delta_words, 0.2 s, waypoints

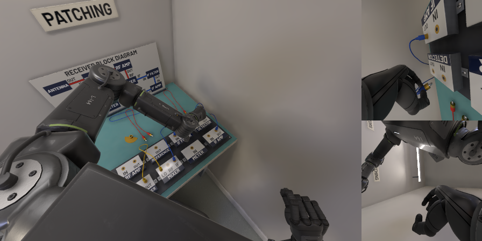R 259 364 63, -4 -8 100, -41 -91 -9, 12, tips 14 22 90, 14 57 91, 5 36 63, -8 34 55, -18 33 50. L 74 520 437, -21 57 79, -96 0 -26, 1, tips 15 -29 90, 15 -48 91, 5 -37 53, -9 -36 47, -18 -35 43. Base. Head 22 53. Camera 1450, 0 80 60, 100 0 0

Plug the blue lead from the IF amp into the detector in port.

R right 0t500499500i500500500m500500500r500500499l500500499 L down 3 tipaway 0 close 1t501488494i503513491m500500500r500500500l500500500 B500500500
